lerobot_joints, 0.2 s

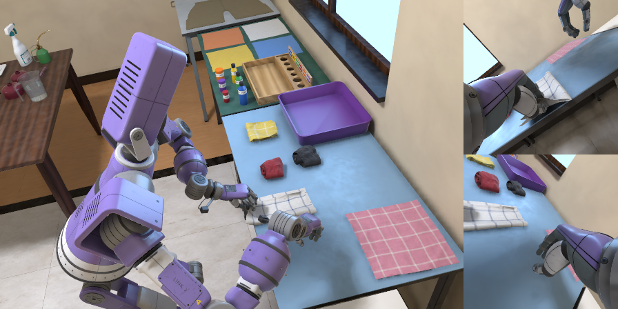R joints 68 38 -47 107 50 -67 7, 526 -82 852, 2 2 -100, 74 67 3, 20, tips 15 29 125, 21 64 125, 4 64 125, -13 65 122. L joints 44 51 -75 137 -32 -82 86, 374 128 790, 38 1 -92, -92 -2 -38, 0, tips 16 -41 123, 21 -55 125, 4 -56 125, -12 -51 122. Torso joints 405. Base. Camera 367 -804 1876, -2 75 -66, 99 -9 -13
{"right_j1.pos": 68.4, "right_j2.pos": 37.6, "right_j3.pos": -47.0, "right_j4.pos": 106.9, "right_j5.pos": 50.4, "right_j6.pos": -67.2, "right_j7.pos": 7.4, "right_grip.pos": 21, "right_thumb_x.pos": 14.6, "right_thumb_y.pos": 29.1, "right_thumb_z.pos": 124.5, "right_index_x.pos": 21.0, "right_index_y.pos": 64.3, "right_index_z.pos": 125.1, "right_middle_x.pos": 3.9, "right_middle_y.pos": 64.4, "right_middle_z.pos": 125.4, "right_ring_x.pos": -12.7, "right_ring_y.pos": 65.1, "right_ring_z.pos": 121.8, "left_j1.pos": 43.8, "left_j2.pos": 51.3, "left_j3.pos": -75.1, "left_j4.pos": 136.7, "left_j5.pos": -32.3, "left_j6.pos": -81.7, "left_j7.pos": 85.8, "left_grip.pos": 0, "left_thumb_x.pos": 15.7, "left_thumb_y.pos": -40.8, "left_thumb_z.pos": 123.0, "left_index_x.pos": 21.5, "left_index_y.pos": -54.9, "left_index_z.pos": 125.4, "left_middle_x.pos": 3.8, "left_middle_y.pos": -55.5, "left_middle_z.pos": 125.0, "left_ring_x.pos": -12.4, "left_ring_y.pos": -50.7, "left_ring_z.pos": 122.0, "t1.pos": 405.2, "forward.pos": 0.0, "left.pos": 0.0, "turn_left.pos": 0.0}

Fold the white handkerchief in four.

{"right_j1.pos": 68.3, "right_j2.pos": 37.6, "right_j3.pos": -47.0, "right_j4.pos": 106.9, "right_j5.pos": 50.3, "right_j6.pos": -67.2, "right_j7.pos": 7.4, "right_grip.pos": 21, "right_thumb_x.pos": 14.8, "right_thumb_y.pos": 29.5, "right_thumb_z.pos": 124.5, "right_index_x.pos": 21.0, "right_index_y.pos": 64.0, "right_index_z.pos": 125.2, "right_middle_x.pos": 3.9, "right_middle_y.pos": 64.1, "right_middle_z.pos": 125.3, "right_ring_x.pos": -12.7, "right_ring_y.pos": 64.7, "right_ring_z.pos": 121.8, "left_j1.pos": 47.8, "left_j2.pos": 51.5, "left_j3.pos": -71.2, "left_j4.pos": 139.6, "left_j5.pos": -20.3, "left_j6.pos": -83.9, "left_j7.pos": 81.3, "left_grip.pos": 0, "left_thumb_x.pos": 16.6, "left_thumb_y.pos": -50.9, "left_thumb_z.pos": 119.0, "left_index_x.pos": 20.9, "left_index_y.pos": -47.3, "left_index_z.pos": 122.3, "left_middle_x.pos": 4.3, "left_middle_y.pos": -52.1, "left_middle_z.pos": 123.4, "left_ring_x.pos": -12.4, "left_ring_y.pos": -50.3, "left_ring_z.pos": 122.0, "t1.pos": 405.1, "forward.pos": -0.1, "left.pos": 0.0, "turn_left.pos": 0.0}
